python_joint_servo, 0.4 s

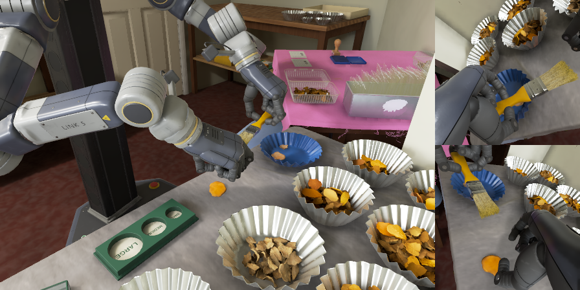R joints 53 51 -72 91 70 -68 -4, 512 -136 49, -14 26 -96, 82 57 3, 18, tips 17 24 107, 17 71 108, 7 43 74, -10 40 66, -22 39 59. L joints 19 57 -70 99 25 -93 58, 514 30 84, 0 0 -100, -100 4 0, 4, tips 18 -33 106, 19 -59 108, 6 -45 62, -10 -43 56, -22 -42 51. Torso joints 421. Base. Camera 787 -550 405, -49 71 -51, 83 56 -2
right.servo_j([0.928, 0.898, -1.251, 1.597, 1.230, -1.187, -0.074])
right.gripper.move(0.018)
right.move_thumb(0.017, 0.024, 0.107)
right.move_index(0.017, 0.071, 0.108)
right.move_middle(0.007, 0.043, 0.074)
right.move_ring(-0.010, 0.040, 0.066)
right.move_little(-0.022, 0.039, 0.059)
left.servo_j([0.339, 0.993, -1.219, 1.727, 0.428, -1.627, 1.005])
left.gripper.move(0.004)
left.move_thumb(0.018, -0.033, 0.106)
left.move_index(0.019, -0.059, 0.108)
left.move_middle(0.006, -0.045, 0.062)
left.move_ring(-0.010, -0.043, 0.056)
left.move_little(-0.022, -0.042, 0.051)
torso.move(0.421)
base.move(0.000, 0.000, 0.000)

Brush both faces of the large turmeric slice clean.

right.servo_j([0.975, 0.873, -1.255, 1.573, 1.246, -1.192, -0.150])
right.gripper.move(0.026)
right.move_thumb(0.016, 0.019, 0.107)
right.move_index(0.017, 0.075, 0.108)
right.move_ring(-0.010, 0.041, 0.066)
right.move_little(-0.021, 0.039, 0.060)
left.gripper.move(0.000)
left.move_thumb(0.018, -0.039, 0.104)
left.move_index(0.020, -0.052, 0.105)
left.move_middle(0.006, -0.045, 0.063)
left.move_little(-0.021, -0.041, 0.051)
